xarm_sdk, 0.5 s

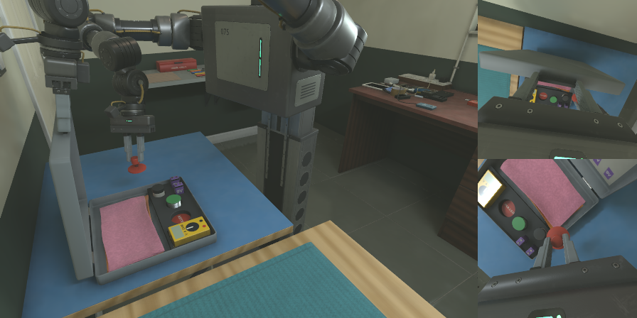R 444 -119 935, 23 21 -95, 69 -72 0, 22. L 606 -17 1126, 21 -6 -97, -28 -96 0, 70. Base. Camera 721 606 1329, -60 -63 -49, -72 69 0
right.set_servo_cartesian([443.8, -119.5, 934.7, 179.7, -17.9, 44.0])
right.set_gripper_position(169)
left.set_servo_cartesian([606.0, -16.7, 1125.9, -179.9, -12.8, -16.5])
left.set_gripper_position(539)
base.move(0.0, 0.0, 0.0)

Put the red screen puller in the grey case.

right.set_servo_cartesian([432.3, -38.0, 934.2, 179.7, -18.1, 43.9])
right.set_gripper_position(4)
left.set_servo_cartesian([606.2, -17.5, 1125.3, -179.8, -13.4, -16.5])
left.set_gripper_position(465)
